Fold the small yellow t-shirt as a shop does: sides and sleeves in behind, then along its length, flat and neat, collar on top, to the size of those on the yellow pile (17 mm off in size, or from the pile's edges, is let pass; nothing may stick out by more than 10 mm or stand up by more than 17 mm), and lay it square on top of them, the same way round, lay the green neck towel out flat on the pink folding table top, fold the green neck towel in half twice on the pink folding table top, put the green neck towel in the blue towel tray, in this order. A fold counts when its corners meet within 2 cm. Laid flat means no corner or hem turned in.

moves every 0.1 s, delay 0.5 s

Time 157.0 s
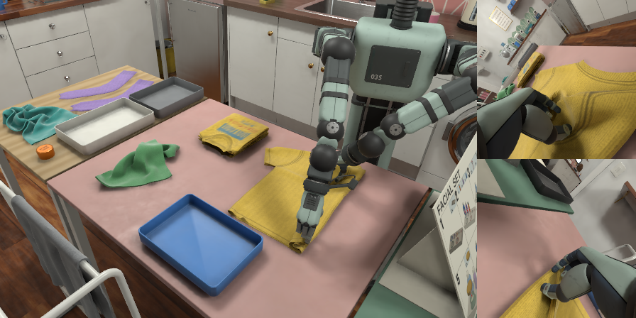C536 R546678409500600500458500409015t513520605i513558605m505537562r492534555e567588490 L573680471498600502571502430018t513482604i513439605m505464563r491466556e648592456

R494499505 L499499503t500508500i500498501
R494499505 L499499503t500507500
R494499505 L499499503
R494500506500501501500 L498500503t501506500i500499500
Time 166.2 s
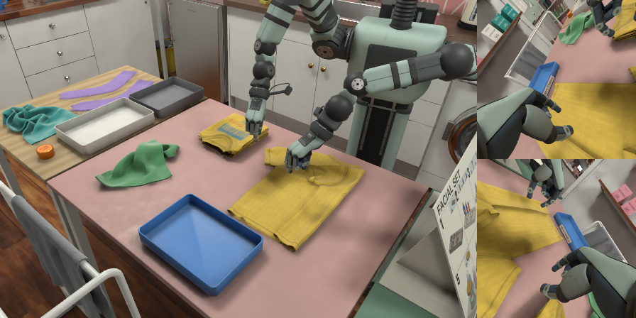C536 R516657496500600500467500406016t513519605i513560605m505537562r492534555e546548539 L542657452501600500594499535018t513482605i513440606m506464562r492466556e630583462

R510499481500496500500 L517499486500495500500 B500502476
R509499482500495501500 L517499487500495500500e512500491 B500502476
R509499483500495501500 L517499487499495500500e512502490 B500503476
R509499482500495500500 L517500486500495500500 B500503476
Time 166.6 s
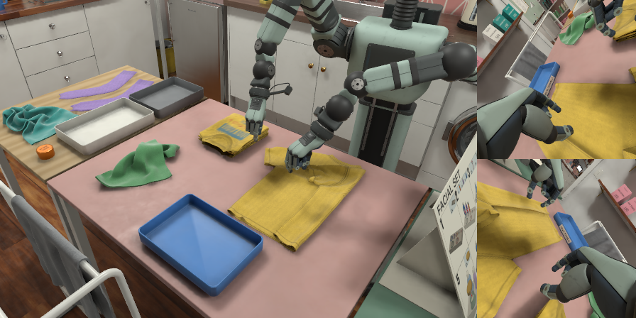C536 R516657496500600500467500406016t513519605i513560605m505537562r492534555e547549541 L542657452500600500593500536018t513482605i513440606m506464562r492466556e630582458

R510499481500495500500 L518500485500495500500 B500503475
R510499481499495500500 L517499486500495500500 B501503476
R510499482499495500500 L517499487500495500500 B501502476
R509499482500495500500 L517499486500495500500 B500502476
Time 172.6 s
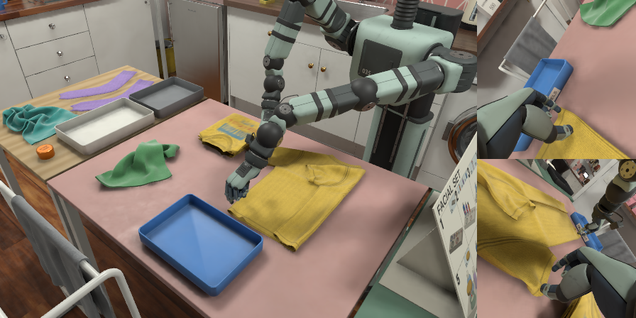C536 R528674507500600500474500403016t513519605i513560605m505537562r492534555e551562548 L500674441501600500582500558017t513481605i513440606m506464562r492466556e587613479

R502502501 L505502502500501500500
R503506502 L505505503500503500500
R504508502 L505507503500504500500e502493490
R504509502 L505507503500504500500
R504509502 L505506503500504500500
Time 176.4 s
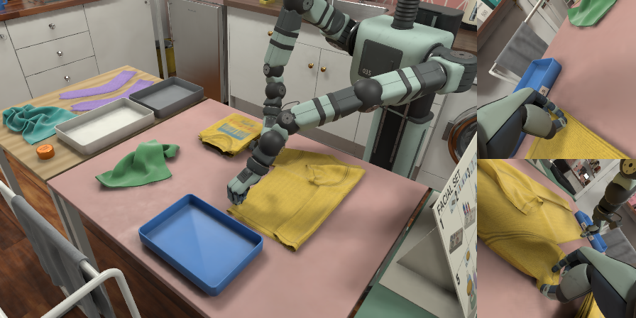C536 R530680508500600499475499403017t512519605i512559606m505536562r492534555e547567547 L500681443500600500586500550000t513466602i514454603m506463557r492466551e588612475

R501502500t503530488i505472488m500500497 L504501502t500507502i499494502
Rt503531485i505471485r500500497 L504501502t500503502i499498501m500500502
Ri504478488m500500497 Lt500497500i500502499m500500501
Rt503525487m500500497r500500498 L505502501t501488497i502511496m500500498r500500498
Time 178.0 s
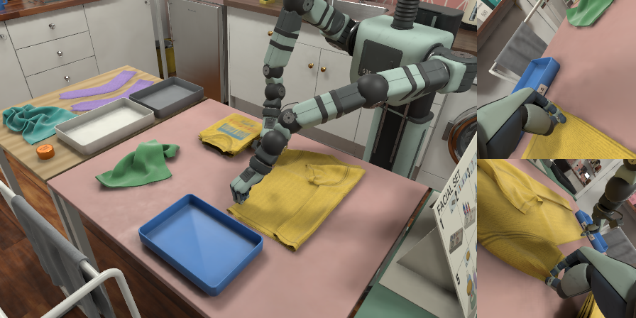C536 R529681507500600500475500403000t513532603i514545603m505537554r492534548e548568546 L502681444500600500586500550000t509455598i517469597m506463556r492466550e589607471

Lt504509504i498492504
L502498500t505512504i498488504
L501495500t504510503i498489503
L501493500t505512503i498487503
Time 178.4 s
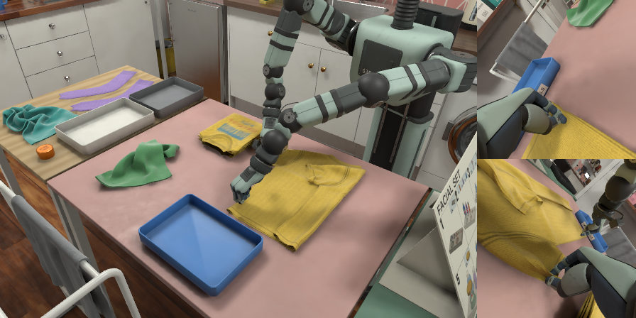C536 R529681507500600500475500403000t513533603i514545603m505538553r492536547e548568546 L503681445500600500586500551000t508456600i516466600m506463558r492466552e589606471

L501494500t506508503i498491503
L501496500t506510503i498489503
L500498500t504505502i499495501
L500499499t501505501i499496500
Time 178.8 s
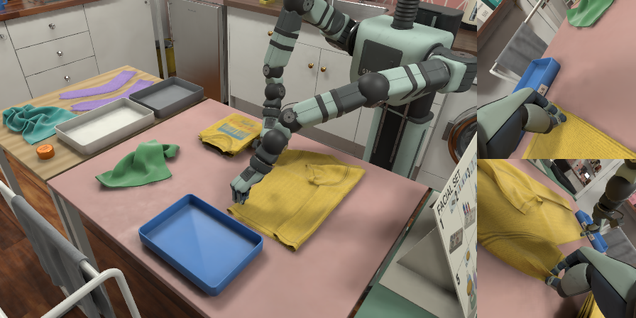C536 R529681507500600500475500403000t513533603i514545603m505538553r492536547e548568546 L503680445500600500586500550000t507459601i515463603m506463562r492466555e589606471

Li500498500
L501499500i500497500
L501499500t500503500i500497500
L501499499
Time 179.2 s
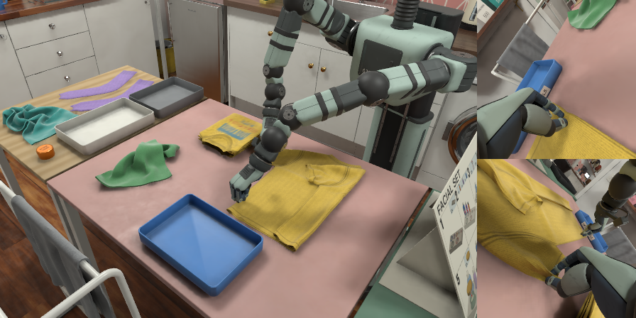C536 R529681507500600500475500403000t513533603i514545603m505538553r492536547e548568546 L502678444500600500586500551000t512469604i513451606m506463563r492466555e589606472

L501499499i499498500
Lt500502500
L502499499t501505500i500495500
Lt500508500i500493500
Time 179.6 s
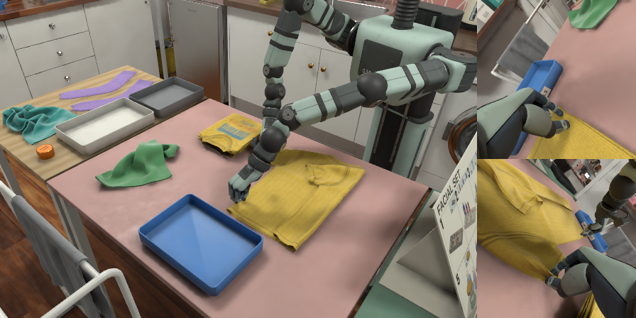C536 R529681507500600500475500403000t513533603i514545603m505538553r492536547e548568546 L501679444500600500586500550004t512473605i513448605m506463563r492466555e588607473

Li500493500
L502499500
hold
hold
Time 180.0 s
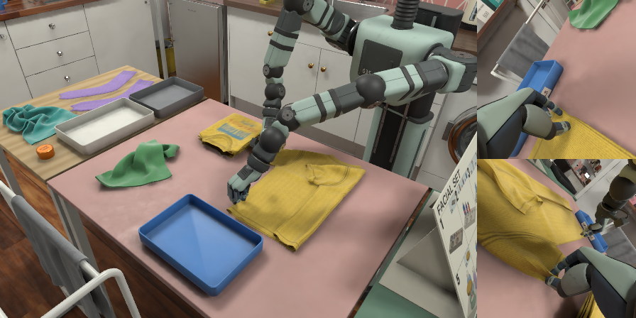C536 R529681507500600500475500403000t513533603i514545603m505538553r492536547e548568546 L501678443500600500586500550008t512475605i513446605m506463563r492466555e588609473

hold
hold
hold
hold
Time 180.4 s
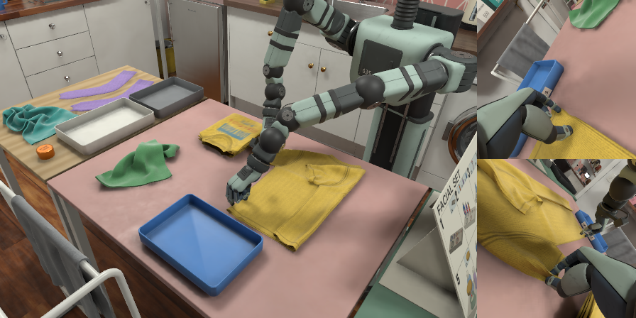C536 R529681507500600500475500403000t513533603i514545603m505538553r492536547e548568546 L501678443500600500586500550018t512482605i513440606m506463563r492466555e588609474

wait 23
L503502500
L503504500
L503505500
L503504500
L503503500
hold
hold
L503503501t501497500i500502500
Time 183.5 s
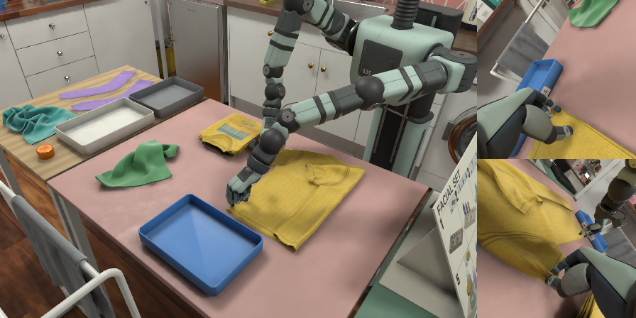C536 R529681507500600500475500403000t513533603i514545603m505538553r492536547e548568546 L501680443500600500586500550018t512482605i513439606m506463563r492466555e588611474

L504503501t501496500
L504503501t501493499i501505499
L504504501t502483496i502515496m500501498r500500498
Lt503472490i504525490m500500497
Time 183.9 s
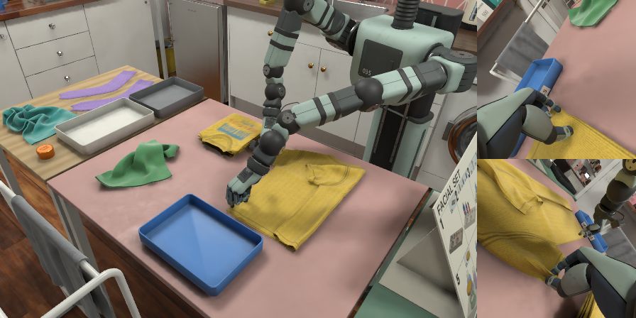C536 R529681507500600500475500403000t513533603i514545603m505538553r492536547e548568546 L501680443500600500586500550019t512483605i513439605m506463563r492466555e588612475

L504503501t504468485i505529486r500500497
L504502501t503476488i503521489m500500497
Lm500500497r500500498
L504501501t503476487i504522488r500500498
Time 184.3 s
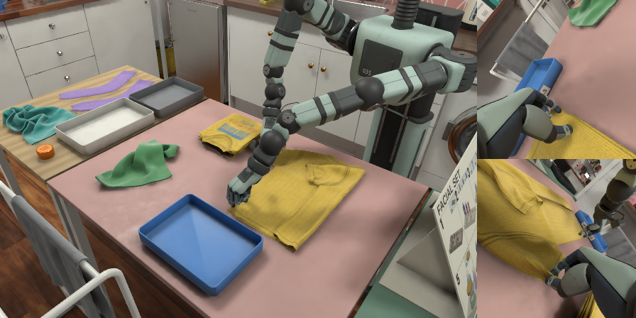C536 R529681507500600500475500403000t513533603i514545603m505538553r492536547e548568546 L501680443500600500586500550010t513477604i514445604m506463562r492466555e588611474

L504502501t503475487i504523488m500500497r500500498
L504502501r500500498
L505502501t504474487m500500498r500500498
Li505524487m500500498r500499498
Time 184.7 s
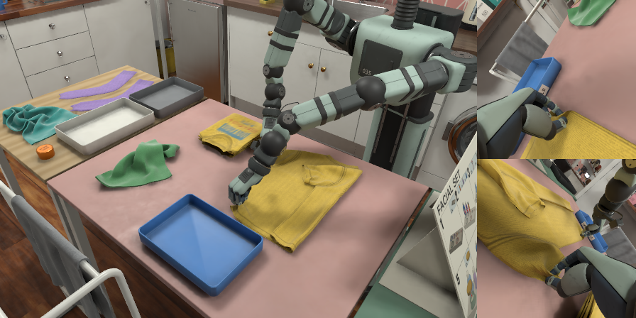C536 R529681507500600500475500403000t513533603i514545603m505538553r492536547e548568546 L501681443500600500586500550000t513467602i514454602m506463559r492466552e588610473

L504502502t503476488i504522488m500500498r500499498
Lt503478490i504521490m500500498
L504503501t502481492i503518492m500499498r500499498
Lt502484494i503515494
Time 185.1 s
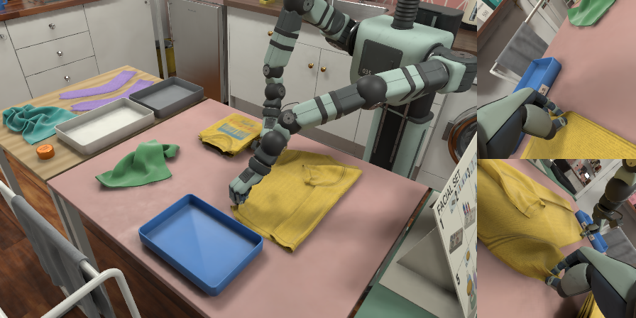C536 R529681507500600500475500403000t513533603i514545603m505538553r492536547e548568546 L502681443499600500586501550000t513467602i514454603m506463556r492466550e588609472

Lt502488495i502512495r500499499
Lt501492497i500509497
Lt500495498i499506498
Lt500497499i500504499
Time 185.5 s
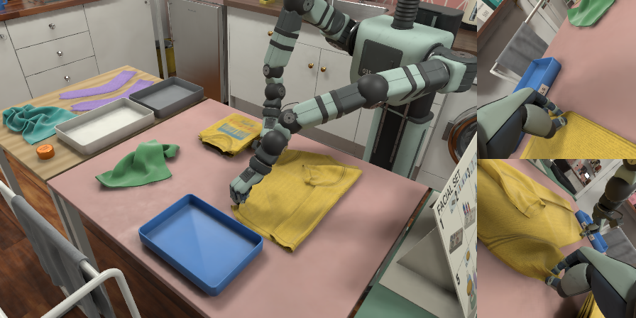C536 R529681507500600500475500403000t513533603i514545603m505538553r492536547e548568546 L502681444499600500586501551000t513466603i514453604m506463553r492465548e589607471

Lt501498500i501503499m500500501r500500501
Lm500501502
Lr500501502
Li500503499
Lm500500501
Lt500499500i500502500m500500502r500500501
Lr500500501
Lt501500500i500502500r500500502
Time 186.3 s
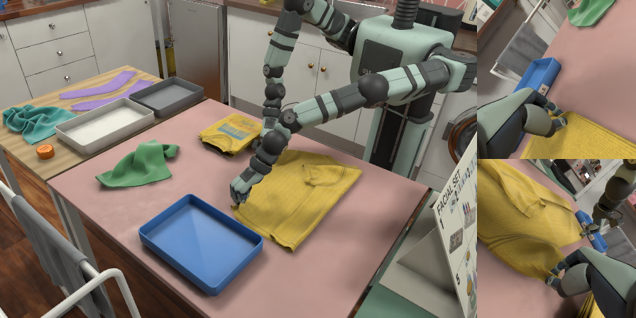C536 R529681507500600500475500403000t513533603i514545603m505538553r492536547e548568546 L502680444499600500586501551000t513466603i514452604m506463554r492464548e589607471

L503504500i500501500m500500502r500501502
Lt500501501r500501502
Li499500500m499500503r500501502
Lt500501501
Lr500500502
Li500501500m500500502
hold
Lr500500501
hold
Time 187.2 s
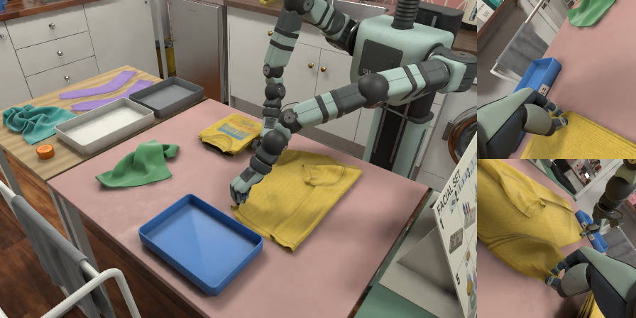C536 R529681507500600500475500403000t513533603i514545603m505538553r492536547e548568546 L502680444499600500586501550000t513466604i513452605m505463559r492466552e589607471

hold
hold
Lm500500501
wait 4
L503504500r500500501
Lt500500501i500502500m500500501
L503503500t500497500i501505500
Lt500496500r500500501
Lt500495500i501506499
Lt500496500i500504499
Lt501484494i503518493m500500499r500500499
Lt503472485i506531484m500500497r500500497
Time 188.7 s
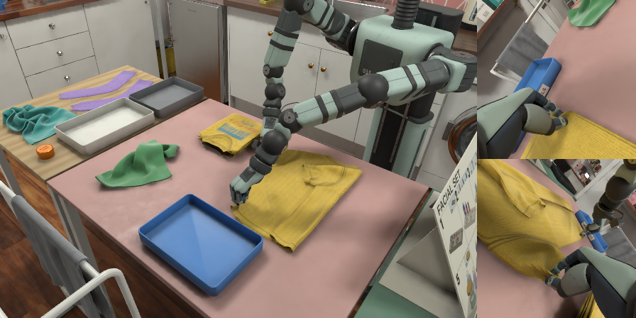C536 R529681507500600500475500403000t513533603i514545603m505538553r492536547e548568546 L502680444499600500586501550000t513466604i513452606m505463562r492466555e589607471

Lt505464477i509539475
L503503500m500500497
Lm500500497r500500498
Lr500500498
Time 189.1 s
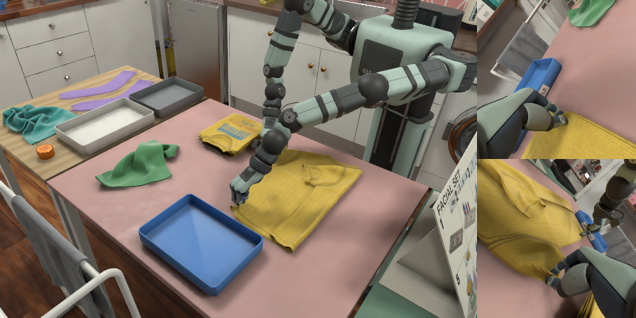C536 R529681507500600500475500403000t513533603i514545603m505538553r492536547e548568546 L502680444499600500586501550000t513465605i513452607m505463562r492466555e589607471

Lm500500497r500500498
Lr500500498
Lm500500498r500500498
Lm500500498r500500498
Lm500500498r500499498
Lm500500498
Lm500499498
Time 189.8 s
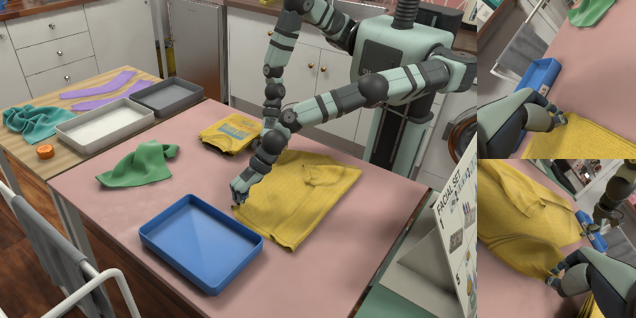C536 R529681507500600500475500403000t513533603i514545603m505538553r492536547e548568546 L502680444499600500586501550000t513465605i513454606m505463556r492466551e589607471

Lr500499499
R501497499 L503501500501500500500
R501492499 L503499499502500501500
R502488499 L503497499503500502500
R503486498 L503494499504500502500
R504485498 L503492499504500502500
R504484498 L503491499505500503500t505465478
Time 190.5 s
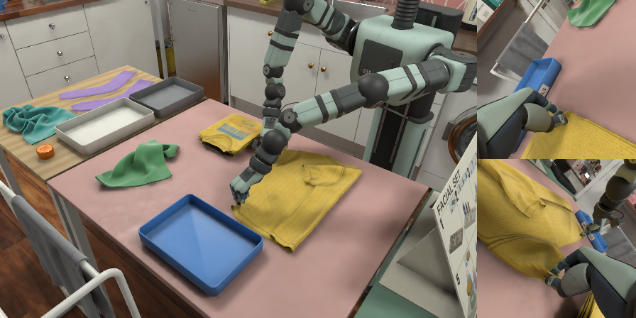C536 R529680507500600500475500403000t513533603i514545603m505538553r492536547e548567546 L502680444499600500586500550000t513465605i513454606m505462553r492464547e589607471

R505484497 L503492499505500503500
R506485496 L503494498505500504500
R507485496 L503494498506500504500
R509484494500499500500 L503494498507499504500
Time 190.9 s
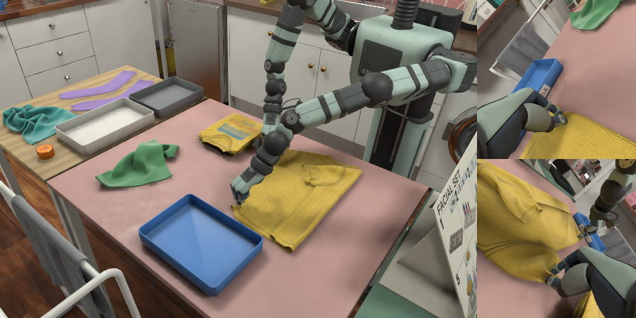C536 R530676506500600500475500403000t513533603i514545603m505538553r492536547e550564547 L502679443497600505586500551000t513465605i513454606m505462553r492464547e590605468

R511483493500498500500 L504495498507498504500
R512483492500497500500 L504495497507498504500
R514485490500497500500 L504496497507498505500
R515486489500497500500 L504496498508498505500
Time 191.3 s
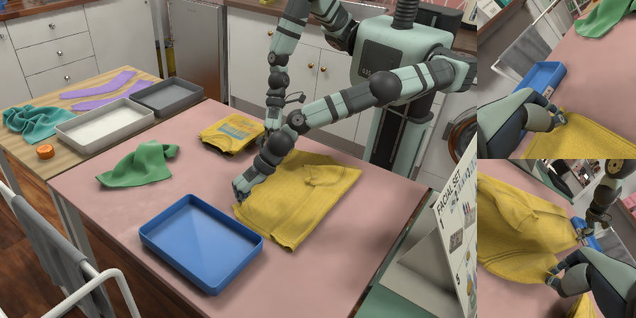C536 R532668504500600500475500403000t513533603i514545603m505538553r492536547e556557548 L503676443492599514586500551000t513465605i513454606m505462553r492464547e593602462

R515489489500496500500 L505497497508497505500
R515492489500496500500e503497502 L505497497509497506500
R516495489500496500500e499499502 L505498497509497506500
R516497488499496500500 L505498497509496506500
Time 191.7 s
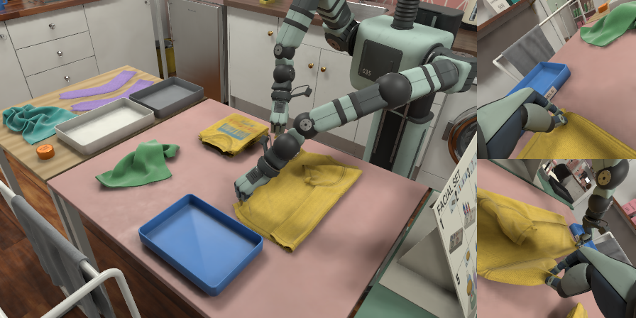C536 R536662501500600500478500402000t513533603i514545603m505538553r492536547e561553548 L503674442486596523585500553000t513465605i513454606m505462553r492464547e596601458

R517499488499495500500e502502495 L505498497509496507500
R518499487500494500500e498502498 L506499496510496508500
R517498487500494500500e497502499 L506500496510496508500e514515487
R516498488500495500500e501503496 L505499497509496507500e513515489
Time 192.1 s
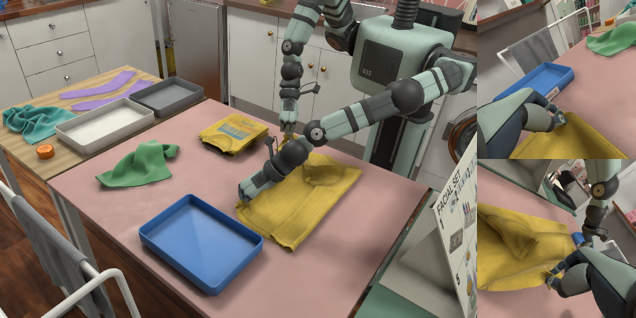C536 R544658495500600500484500401000t513533603i514545603m505538553r492536547e566550549 L505673440476590536582500557000t513465605i513454606m505462553r492464547e602602449

R516500489500495500500e500504495 L504500498508496507500
R515501489500495500500e495505497 L504500498508496507500
R513502491499496500500e493506497 L504500498507497506500
R512504492499496500500e496507494 L503500499506497505500
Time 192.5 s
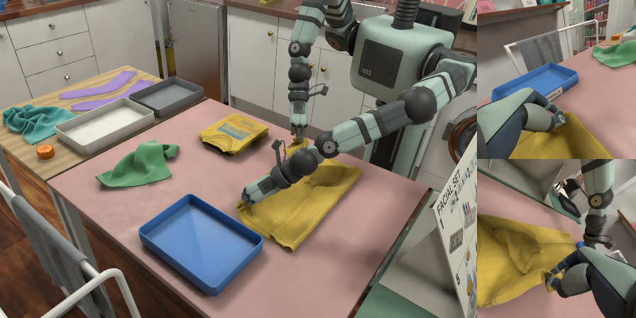C536 R551657489500600500492500400000t513533603i514545603m505538553r492536547e566550547 L507672439463581546578500562000t512465605i513454606m505462553r492464547e609605443

R512507492500496500500e499508490 L503500500505497505500
R512509493500496500500e496510491 L503501500505497505500
R511510494500496500500e489512494 L503501499505498505500
R509510494500497500500e489512495 L503501500504498504500
